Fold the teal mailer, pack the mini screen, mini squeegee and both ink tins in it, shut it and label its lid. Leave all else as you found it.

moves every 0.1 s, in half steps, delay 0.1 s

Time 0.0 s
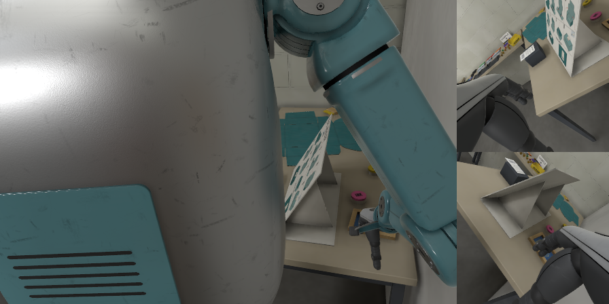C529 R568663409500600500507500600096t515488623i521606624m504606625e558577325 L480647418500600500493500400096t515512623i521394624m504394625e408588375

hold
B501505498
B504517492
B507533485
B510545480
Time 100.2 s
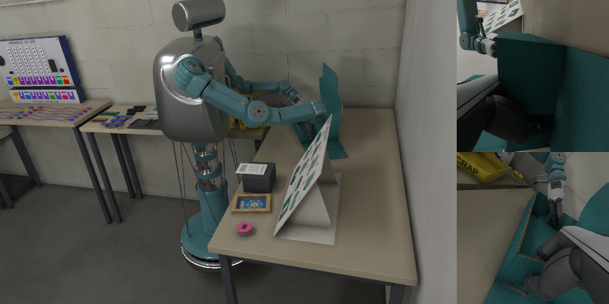C529 R574695626493599509516492598000t508539622i521545623m501555626e512638574 L590697687571569484508516598000t514460623i520448626m504446624e492657733

Lm500502499
Lt503492497m500502499
Rt515534482 Li499508497
Li499507497
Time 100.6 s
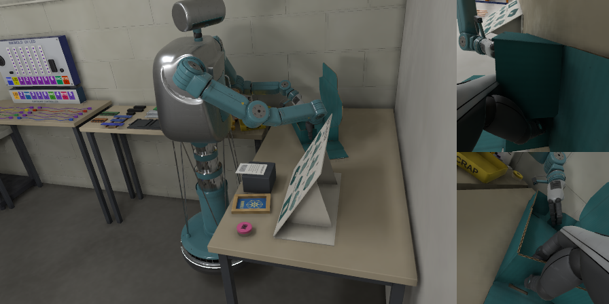C529 R574695626493599509516492598000t508539622i521545623m501555626e512638574 L590697688571569484508515598000t515462624i522449626m504447624e492657733

L498522502t504491497
L498526500i499505498
L498530500m500499500
Rt516535481 L498532500t501490497i499505498
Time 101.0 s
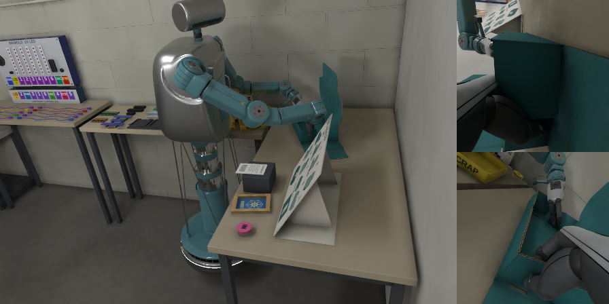C529 R574695626493599509516492598000t509539622i521545623m501555626e512638574 L591697688571569484507515599000t515464624i521451625m504448624e493657733

L496530500
L494530499
hold
hold
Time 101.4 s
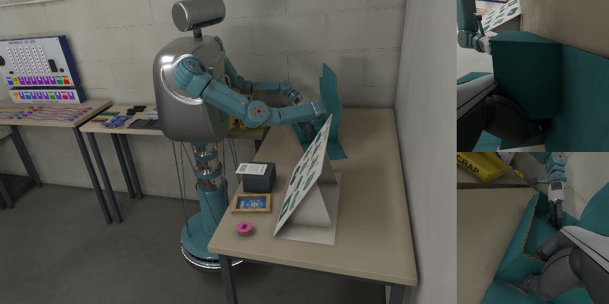C529 R574696626493599509516493598000t509538622i521546623m501554626e511638574 L591698688569571484507516599000t514463624i521451625m504447624e494657733

hold
R496504502500504498500 L492526501501506494500
R487504508500506498500 L490526503501508492500
R473504513500512498500 L489524505499512492500
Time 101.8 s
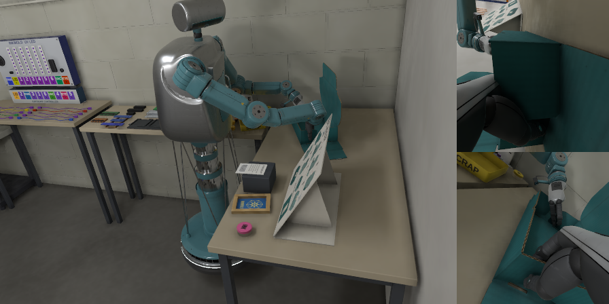C529 R573696626494599509517493598000t509538622i521545623m501554626e511639573 L591699688568571484508515599000t514464624i521451625m504447624e494657733

R460504521500516500500 L487524508499518492500
R451504526500520500500 L487524510499522492500
R447504530500522498500t517536481i498482490 L485524510499524492500
R447504530500522498500 L485524510499524492500
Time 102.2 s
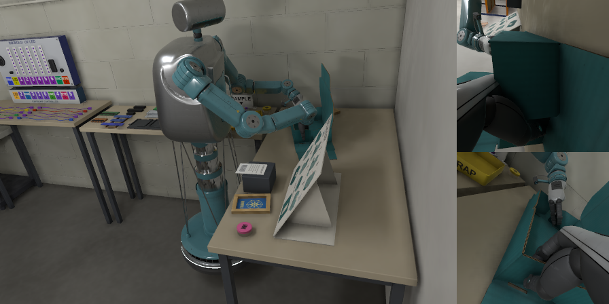C529 R566696629495599509527493596000t509538622i521545623m501554626e503646567 L589699689566571477518515597000t514464624i521451625m504447624e496655734

R453504528500518500500 L485524508497522492500
R466504522500514500500 L489524505497518492500
R480502515502510500500 L490524503497512492500
R491502509
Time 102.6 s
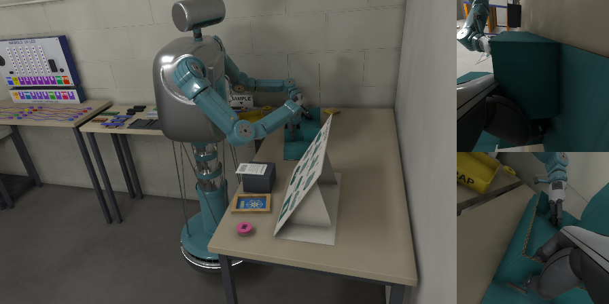C529 R556696634496600509540493592000t509538623i520545623m501554626e495652563 L587699690563571468531515594000t514464624i521451625m504447624e499653735

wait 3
L494528501
L494530501
Rt518536480m504486492
L494532501
L494532503497504492500
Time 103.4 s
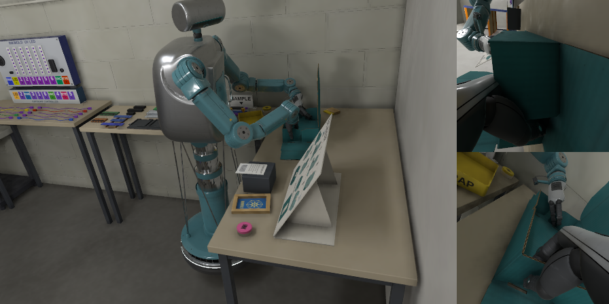C529 R554696635496599510541493591000t510538623i520545623m502554626e493653563 L587699690562571467532515593000t514464624i521451625m504447624e500653735

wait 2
Rt513528488i499486492m501489494
Rt505510497i500495498m500496498
Rt500499500i500501500m500501500
Rt500499500i500501500
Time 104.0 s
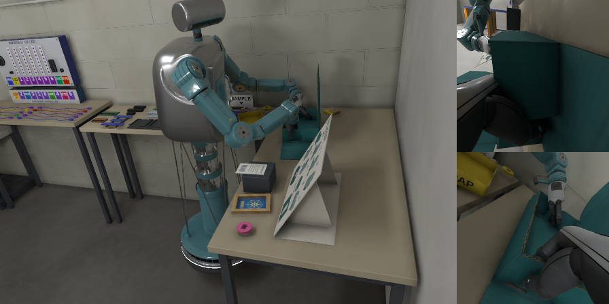C529 R554696635496599510542492591000t510537623i520546624m503554626e493653563 L587699690562572467532515593000t514464624i521451625m504447624e500653735

R502504504t501499500i500502500m500502500
Rt501499500i500502500m500503500
Rt502496500i500509501m500507500
Rt504489500i500516501m500511499
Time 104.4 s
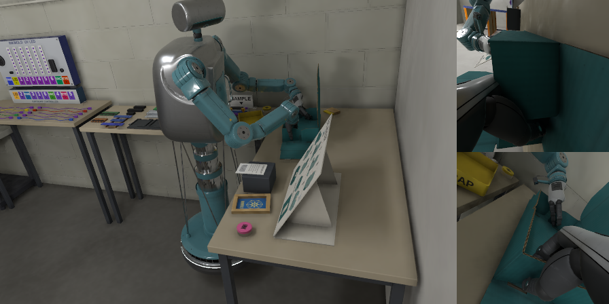C529 R554696635496599510541492591003t510535623i521548624m503557626e493653563 L587699691561572467532515593000t514464624i521451625m504447624e500653735

Rt504488500i500518501m501511499
Rt503493501
Rt501498501i500507501
hold
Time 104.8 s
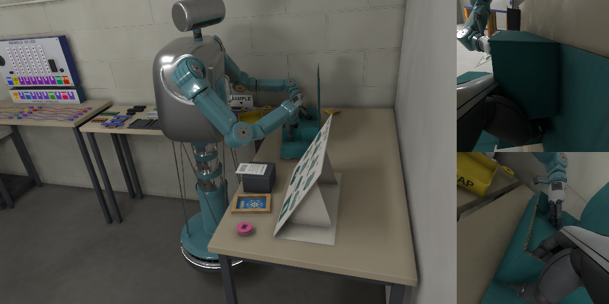C529 R554696635497599510541492591029t514524624i521566625m504569625e493653563 L587699691561572467533515593000t514464624i521451625m504447624e500653735

Rt501501500
hold
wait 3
R502502496
R501494492
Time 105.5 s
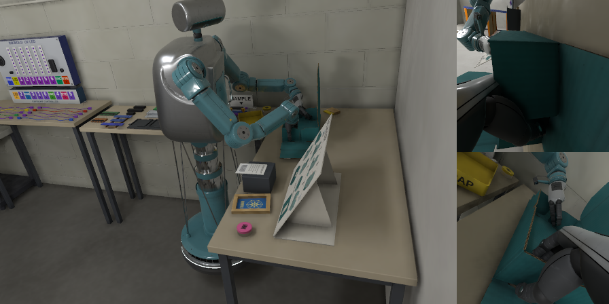C529 R554696635497599510541492591030t515524624i521569626m504570625e493653563 L587699691561572467533515593000t514464624i521451625m504447624e500653735

R501458494
R502422496
R505414487502504498500
R504430469507506493500
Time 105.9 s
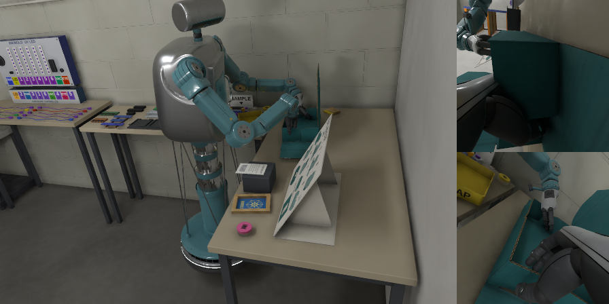C529 R554685633497599510542492590030t515524624i521569626m504570625e494651560 L587699691561572467533515593000t514464624i521451625m504447624e500653735

R507468441515510488500
R508506418520514484500
R507524409524516481500
R507528407524518481500
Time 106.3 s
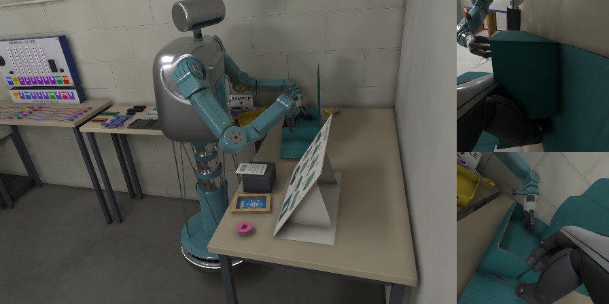C529 R556680620509597522548477585030t515524624i521569626m504570625e487652550 L587699691561572467533515593000t514464624i521451625m504447624e500653735

R509530406524518481500
R509532408524516481500
R507532409524516481500
R508534414520516482500
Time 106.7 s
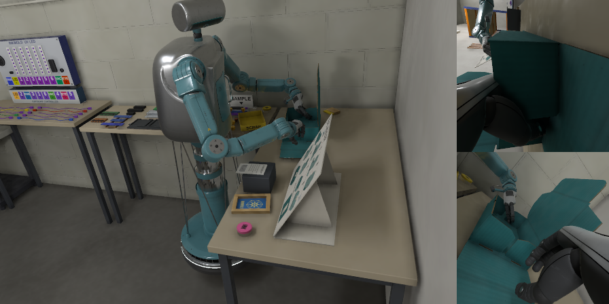C529 R557685600526589537553455572030t515524624i521569626m504570625e470653539 L587699691561572467533515593000t514464624i521451625m504447624e500653735

R502544435513510488500
R499550462505504495500
R500534484
hold
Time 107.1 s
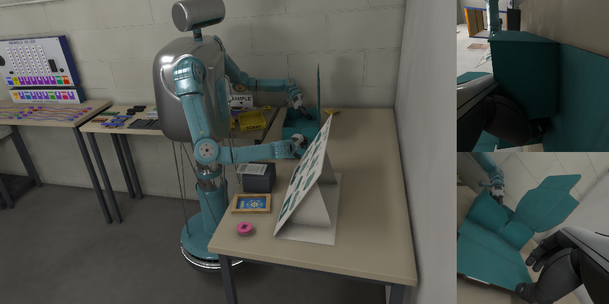C529 R558694588535583543553445564030t515524624i521569626m504570625e462656540 L587699691561572467533515593000t514464624i521451625m504447624e500653735

hold
hold
hold
hold
L494532499501502492500
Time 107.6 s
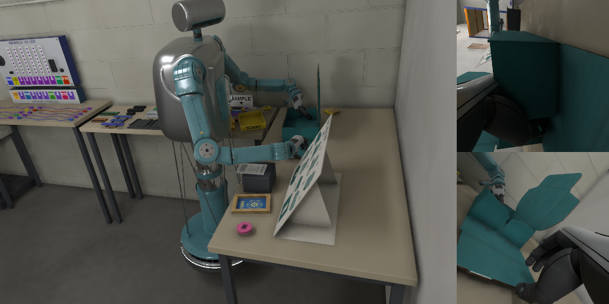C529 R558694588535584542553445564030t515524624i521569626m504570625e462656540 L587699691561572467533515593000t514464624i521451625m504447624e500653735

L494532497505502489500
L494532497507502489500
L493532495507504489500
L493530495505504489500
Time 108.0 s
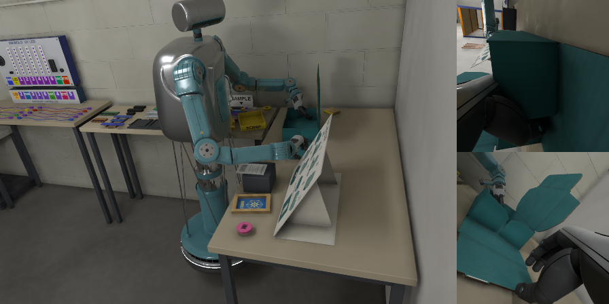C529 R558694588535584542553445565030t515524624i521569626m504570625e462656540 L587699691562573470533510594000t514464624i521451625m504447624e500653735

L494530497505502489500
L494530497
hold
hold
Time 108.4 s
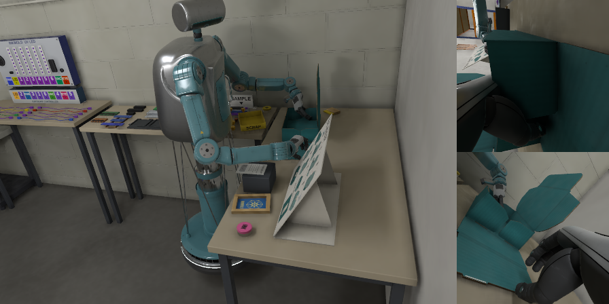C529 R558694588535584542553445565030t515524624i521569626m504570625e462656540 L587700690563573474533505594000t514464624i521451625m504447624e500653736

R501516510500502500500
R500528518 L492530499
R501522524 L492532499
R505508522
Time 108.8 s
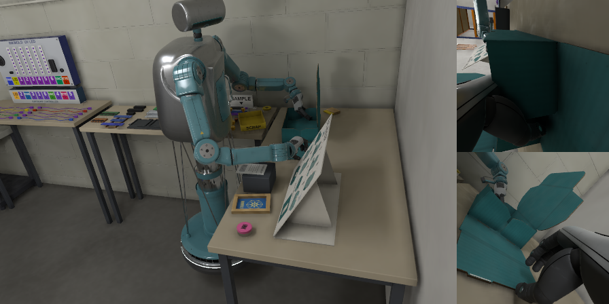C529 R558697590535584542554445564030t515524624i521569626m504570625e462657542 L587700690563573474533505594000t514464624i521451625m504447624e500653736

R504500518 L494532499
R503496512
R503486510t503504500
R503474510t504506500
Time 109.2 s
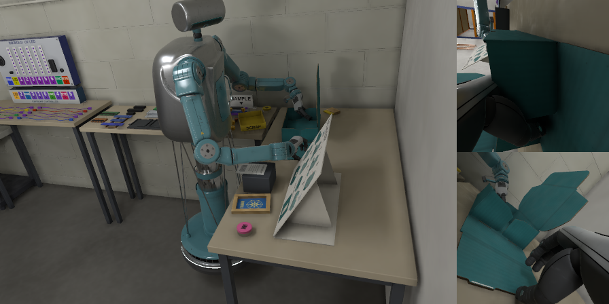C529 R558697592535584541554446564034t512520624i521569626m504570625e462657542 L587700690563573474533505594000t514464624i521451625m504447624e500653736

R503462512507498495500t505508500
R504456518513496490500t505509499
R506452530517492488500t506511499
R509452543519488488500t507513499
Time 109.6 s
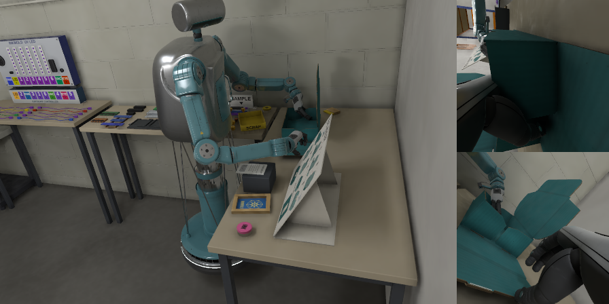C529 R558689593537581545551442563037t512518625i521569626m504570625e461657541 L587700690563573474533505594000t514464624i521452625m504447624e500653736

R513460559517486490500t507514498
R516474571515486492500t508514498
R520494580511488495500t508510498 L495532495
R519500574506492497500t506501500
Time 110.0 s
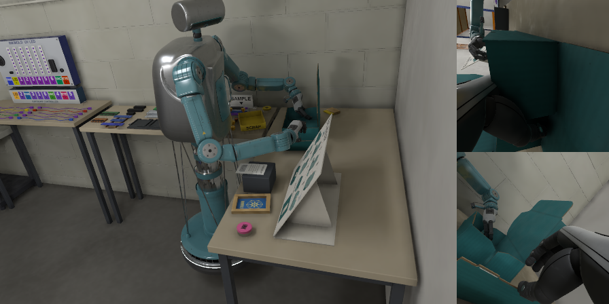C529 R560680603539573556541432561023t515532623i521569626m504570625e465658546 L587700691563573474533504594001t514466625i520453624m504447624e499653736

R511478541t499495501 L494534497
R500462502502498500500t496492502
R491470455t495493501 L494532497
R484494419
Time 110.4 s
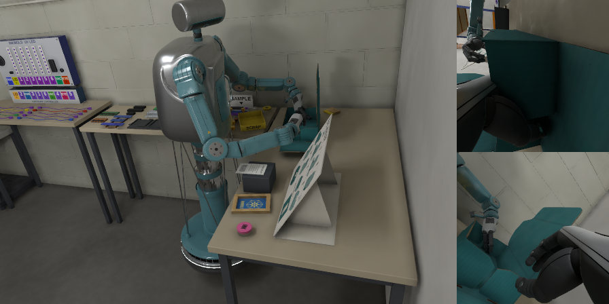C529 R562676612538571560538430560025t518529624i521569626m504570625e469659549 L587700691563573474533505594001t514466625i520453624m504447624e499653736

R479520408
R480534414500498500500
R490526447t500499500
hold
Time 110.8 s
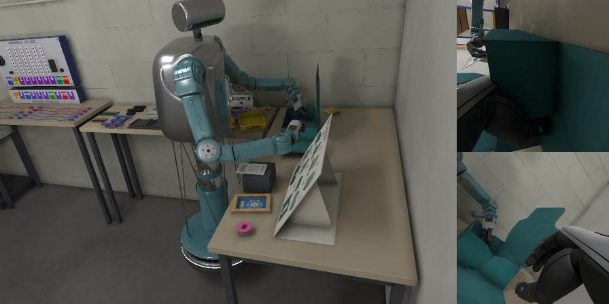C529 R557678594537571560537429560029t515525624i521569626m504570625e463657543 L587700690563573474533505594001t514466625i520453624m504447624e499653736

L496532498
hold
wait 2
R504504502
hold
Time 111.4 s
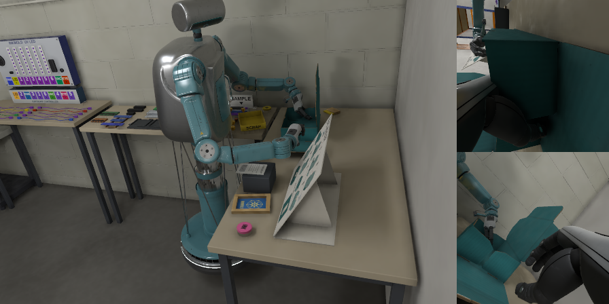C529 R557679592537571560537429560030t515524624i521569626m504570625e463657543 L587700690563573474533505594001t514466625i520453625m504447624e499653736

hold
hold
R498524502491510507500e485496490
R492548501483518512500e474494485
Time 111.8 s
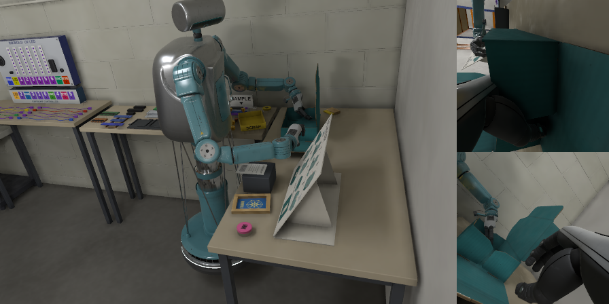C529 R557680592537571559538430560030t515524624i521569626m504570625e463657543 L587700690563573474533505594001t514466625i520453625m504447624e499653736

R491562495480522515500
R500564496480520515500
R506548515487512512500
R512524533493504507500
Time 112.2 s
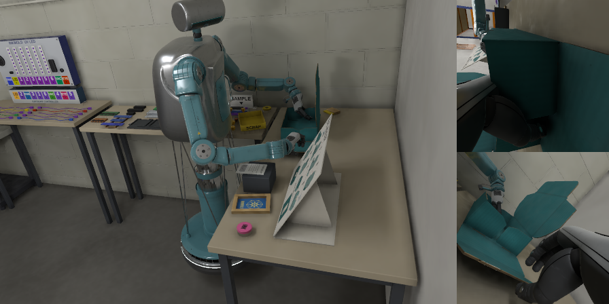C529 R555693591537582543553443563030t515524624i521569626m504570625e458656540 L587700690563573474533505594001t514466625i521453625m504447624e499653736

R512494535502498500500
R509470529509494493500
R508460529511490491500
R511460539511488491500
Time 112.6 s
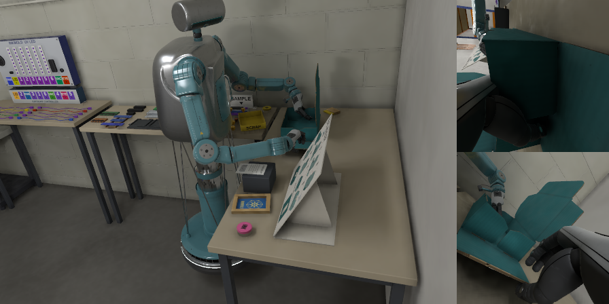C529 R557691597537581545552442563030t515524624i521569626m504570625e461658543 L587700690563573474533505594001t514465625i521453625m504447624e499653736

R516466550509488493500
R517476558507492495500t500501500
R518492564
R520502564500500500500t500503500
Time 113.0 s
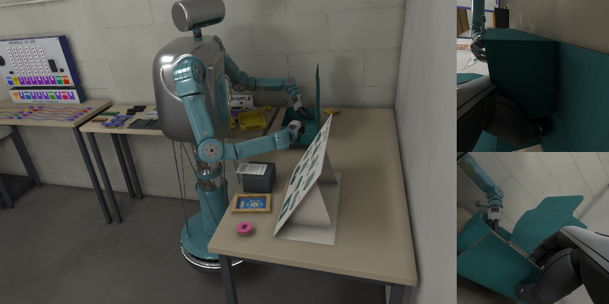C529 R560683608538576554543435562032t514522624i521569626m504570625e465659547 L587700690563573474534505594001t514465625i521452625m504447624e499653736

R513506543t501504500
R506504519
Rt503504500
Rt503504500
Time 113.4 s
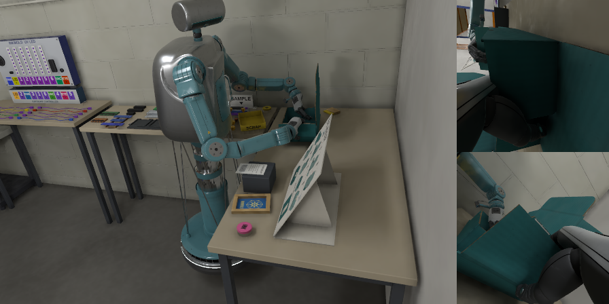C529 R561683615538576553543435562031t514523625i521569626m504570625e468660551 L587700690563573474533505594001t514465625i521453625m504447624e499653736

hold
hold
R498486484489494507500t500502500i500495500m500496500
R492468469480490515500t500501500i500494500m500495500
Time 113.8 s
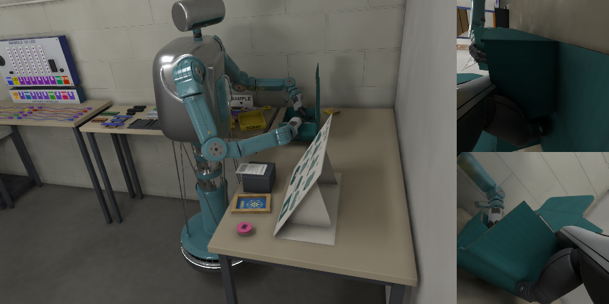C529 R561683615537576553544436563029t515525625i521569626m504569625e468660551 L587700691563573474534505594001t514465625i520452625m504447624e499653736

R489458461476488517500i500494500m500495500
R490462465478488517500i500494500m500495500
R495476478485492510500i500494500m500495500
R501492492495496505500i500494499m500495500
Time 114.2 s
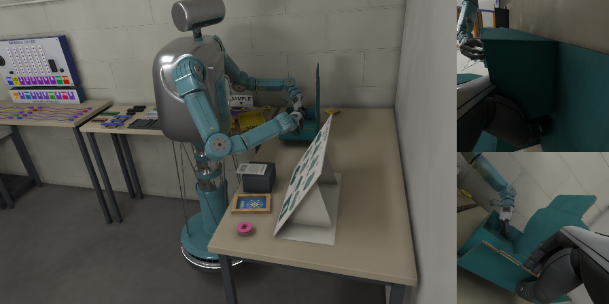C529 R558675607524588542544452576022t515525625i521561626m504563625e473652540 L587700691563573474534505594001t514465625i520452625m504447624e499653736

R502502500i500493499m500495500
Ri500494500m500495500
Rm500495500
Ri500496500m500495500
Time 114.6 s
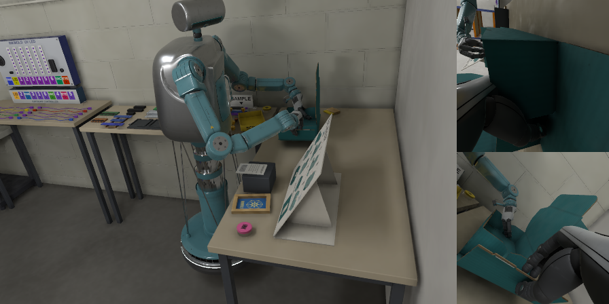C529 R558675607523588541544453577015t515525625i521554626m504557625e475651539 L587700691563573474533505594001t514465625i520452625m504447624e499653736

Rm500495500
R504504504498500500500t500507499i500497499m500500499
R505514507489496505500t501516496i499493497m500498498
R507524511477492513500t502525492i499487494m500496497
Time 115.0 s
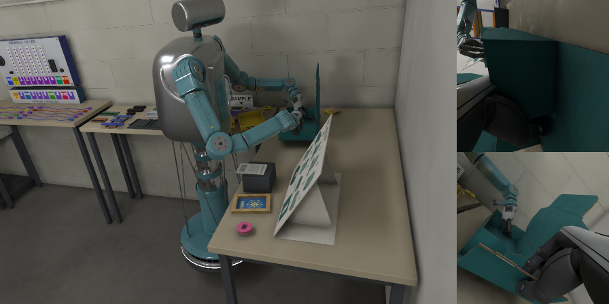C529 R558676607522589540544454578008t515528624i521549625m504553625e475651539 L587700690563573474533505594001t514465625i520453625m504447624e499653736

R510528513472490515500t503526489i499486492m500493496
R508528515470490516500t502522491i499486492
R508526519470492516500t502522491i498485492m501493497
R511526523469492514500
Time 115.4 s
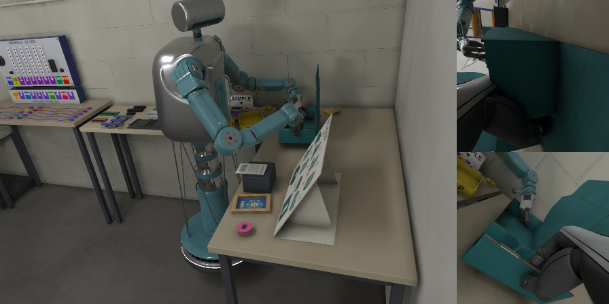C529 R558681609510597522541476588000t515536623i520547623m504551623e484648541 L587700690563573475533504594001t514466625i520453624m504447624e499653736

R511526525469494514500t503522491
R511526527469496514500i498484492
R512526531469498514500
R512520531473500513500
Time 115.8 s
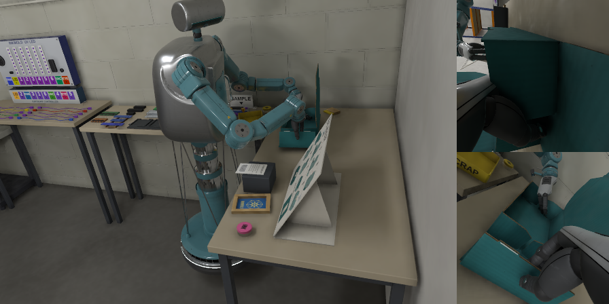C529 R559686612500600499539501592000t516535623i521547624m505550623e494645548 L587700690563573475533504594001t514466625i520453624m504447624e499653736

R511486527
R509452525500500500500
R510440531
R513444541
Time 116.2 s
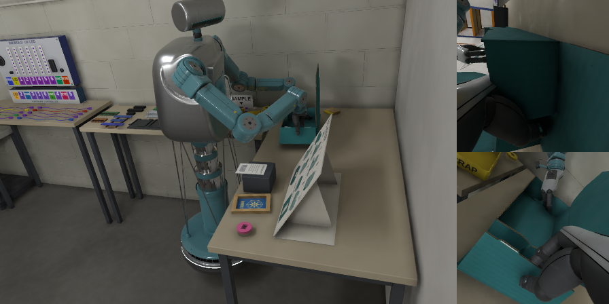C529 R561683616496599490539511591000t516536623i521547624m505550624e502642554 L587700690563573475533504594001t514466625i520453624m504447624e499653736

R516458552498500502500
R519470562493500505500
R522478568491500505500
R520482564491500505500
